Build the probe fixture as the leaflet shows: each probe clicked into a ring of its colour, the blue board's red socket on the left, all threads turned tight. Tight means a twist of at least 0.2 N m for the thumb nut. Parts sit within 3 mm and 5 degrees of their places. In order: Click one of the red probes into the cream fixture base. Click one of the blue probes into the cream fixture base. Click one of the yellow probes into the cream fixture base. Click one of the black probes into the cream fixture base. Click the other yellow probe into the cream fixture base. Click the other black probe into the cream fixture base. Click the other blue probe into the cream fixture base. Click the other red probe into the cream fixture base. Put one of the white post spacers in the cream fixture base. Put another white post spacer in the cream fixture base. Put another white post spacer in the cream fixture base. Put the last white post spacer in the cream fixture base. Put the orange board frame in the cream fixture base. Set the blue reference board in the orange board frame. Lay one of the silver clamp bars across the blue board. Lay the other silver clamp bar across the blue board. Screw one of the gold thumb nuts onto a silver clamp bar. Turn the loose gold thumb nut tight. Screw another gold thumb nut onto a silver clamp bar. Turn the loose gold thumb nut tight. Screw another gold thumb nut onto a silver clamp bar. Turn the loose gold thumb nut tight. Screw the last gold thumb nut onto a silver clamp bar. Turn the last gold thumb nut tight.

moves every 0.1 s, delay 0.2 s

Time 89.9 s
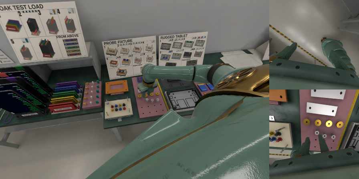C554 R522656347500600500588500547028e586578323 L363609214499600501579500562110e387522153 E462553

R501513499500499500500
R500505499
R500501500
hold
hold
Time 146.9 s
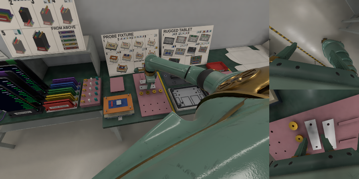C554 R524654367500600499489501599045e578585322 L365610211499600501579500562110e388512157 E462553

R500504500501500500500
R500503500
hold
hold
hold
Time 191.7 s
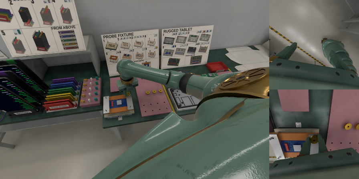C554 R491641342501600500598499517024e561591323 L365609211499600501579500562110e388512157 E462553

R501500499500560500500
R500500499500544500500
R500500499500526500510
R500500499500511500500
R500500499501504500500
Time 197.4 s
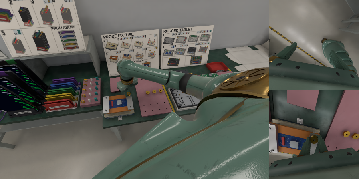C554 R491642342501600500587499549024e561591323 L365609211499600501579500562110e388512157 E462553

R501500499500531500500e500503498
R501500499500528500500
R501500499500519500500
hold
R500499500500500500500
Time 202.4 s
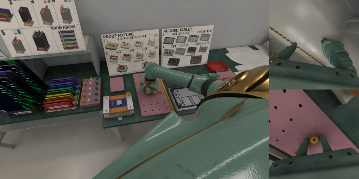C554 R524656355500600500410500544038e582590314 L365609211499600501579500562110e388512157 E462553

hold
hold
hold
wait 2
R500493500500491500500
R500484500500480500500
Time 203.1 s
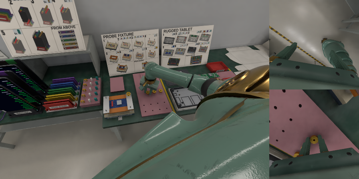C554 R524656355500600500410500544025e582590314 L365609211499600501579500562110e388512157 E462553

R500473499500470500500
R498466497500464500500e507486509
R489462493500462500500e501488511
R479462487500461500500e493491513
R469470480499461499500e483498512
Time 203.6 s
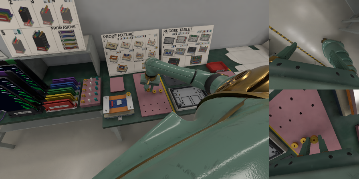C554 R523644354500600500400500499025e585584319 L365609211499600501579500562110e388512157 E462553

R462480475499460500500e474506510
R457490472500460500500e467513507
R456496471500461500500e464515504
R456498472500461500500e462515502
R456499472500461500500e460514500
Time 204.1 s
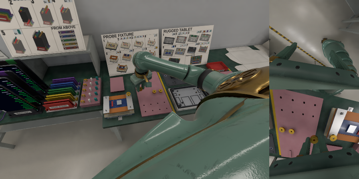C554 R505633342500600500425500434025e572587323 L366609211499600501579500562110e388512157 E462553

R457500472500462500500e459513499
R457499472499462501500e459511497
R457499472499461501500e458510494
R457499472500461500500e456508492
R458500473501461500500e457507490
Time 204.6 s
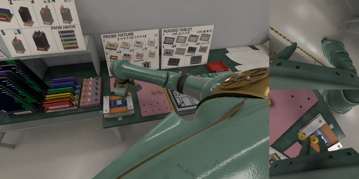C554 R482633328500600500486500401025e550593322 L366609211499600501579500562110e388512157 E462553

R459500474500462501500e459506487
R467504478500467501500
R478508485500475501500
R489510492500486500500
R497508497
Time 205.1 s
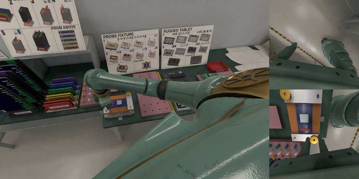C554 R462634316501600500549500413025e532597316 L366609211499600501579500562110e388512157 E462553

hold
R501501501
hold
hold
hold
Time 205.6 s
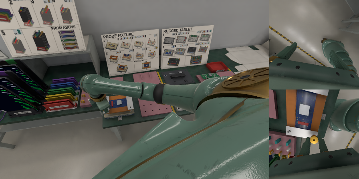C554 R460637315501600500555500417025e531598315 L365609211499600501579500562110e388512157 E462553

R501500500
R501501500
R501503500
R500505500
R500505500
R500505500
R501506500
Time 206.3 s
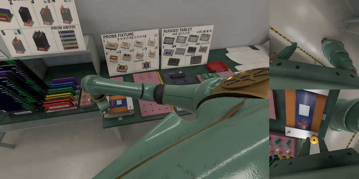C554 R460639315500600500555500417025e531598314 L365609211499600501579500562110e388512157 E462553

R501506500
hold
R501499500
hold
hold
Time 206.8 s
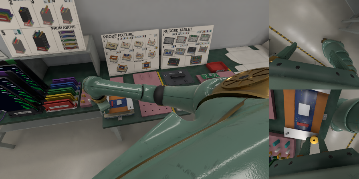C554 R460640315500600500555500417025e531599313 L365609211499600501579500562110e388512157 E462553

hold
hold
hold
R501499499500524500500
R500500499500547500500e500503496
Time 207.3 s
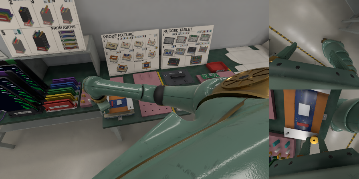C554 R461640315500600500555500417025e531599313 L366609211499600501579500562110e388512157 E462553

R500500499500559500500
R500500499500559500500
R500500499500559500500e500504494
R500500500501559500500
R501500500501559500500
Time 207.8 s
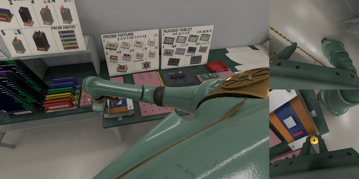C554 R461640315500600500473500404024e531600312 L365609211499600501579500562110e388512157 E462553

R501500500501560500500e500504494
R501500500500560500500
R501500501500560500500e499505492
R501500501501559500500
R502500501501560500500e498505491
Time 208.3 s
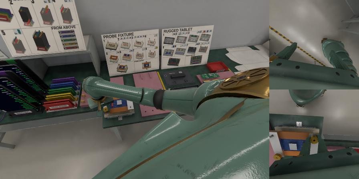C554 R461640314500600500403500477024e531602308 L366609211499600501579500562110e388512157 E462553

R502500501500559500500
R502500501500560500500
R503500500500559500500e497505490
R503500500500560499500
R503500500500560499500e496506486
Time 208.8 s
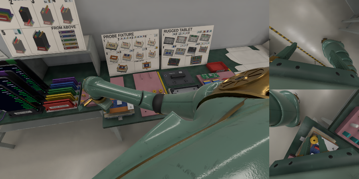C554 R460640315500600500433500574024e530604304 L366609211499600501579500562110e389512157 E462553

R503500500500560499500
R503500499500559499500
R504500499500559499500e494506481
R504500498500559499500e492507476
R504500498500560499500e490507474
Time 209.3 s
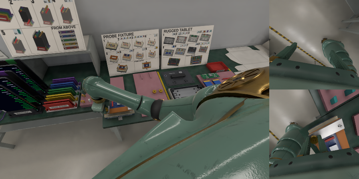C554 R460640315500600500533500595024e527607296 L366609211499600501579500562110e389512156 E462553

R503501498500559500500e489505473
R503501497499560500500
R503501497499559499500e486502470
R503501497499556499500e490501480
R503501497499542499500e496501491
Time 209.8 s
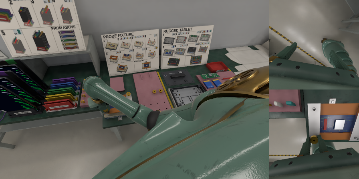C554 R460640315499600501599501516024e521609283 L365609211499600501579500562110e388512157 E462553

R503501497499525500510e500500499
R502501497499511500500
hold
hold
hold
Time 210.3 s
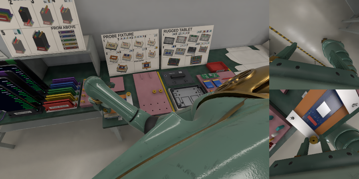C554 R461641315500600501593501463034e520609281 L365609211499600501579500562110e388512157 E462553

hold
hold
R500499500500475500500e507500514
R500499500500450500500
R501499501500438500500
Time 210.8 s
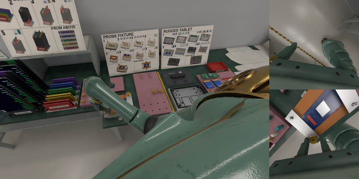C554 R460641315500600500594500466034e521609283 L365609211499600501579500562110e388512157 E462553

R501499501500438500500
R500499500500438500500
R500500500499438500500
R500500500499438500500
R500500500500438500500
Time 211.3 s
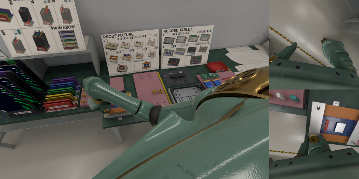C554 R460640315500600501573499568034e527607297 L365609211499600501579500562110e388512157 E462553

R500499500500437500500
R501499500500438500500e503495512
R501499500500438500500
R500500500500437500500
R500499501500438500500e501495508
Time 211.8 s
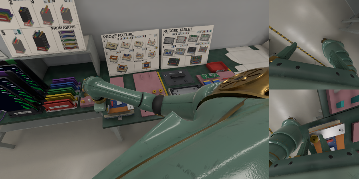C554 R461641315500600500470500595034e530604305 L366609211499600501579500562110e388512157 E462553

R500500500500438499500
R501500500500437500500
R500500500500438500500e502496507
R500499500500438500500
R500499499500437500500e500497505
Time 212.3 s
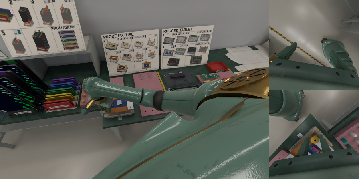C554 R461641315500600500401500515034e531601310 L365609211499600501579500562110e388512157 E462553

R500499500500438500500
R500500500500438500500e501497504
R501500500500437500500
R501499500500438500500e501498504
R500499500500438500500
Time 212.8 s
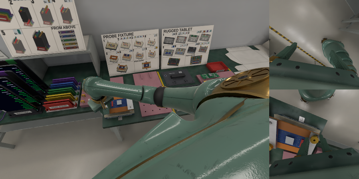C554 R461641315500600500444500417034e532599312 L365609211499600501579500562110e388512157 E462553

R500499500500441500500
R500500500500457500500e500498502
R500500500500474500466
R500500500500489500500
hold
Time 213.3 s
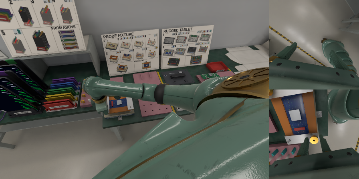C554 R461641315500600500535500406031e532598314 L365609211499600501579500562110e388512157 E462553

hold
hold
hold
R501499499500525500500
R501500499499549500500e499503496
R501500499499561500500
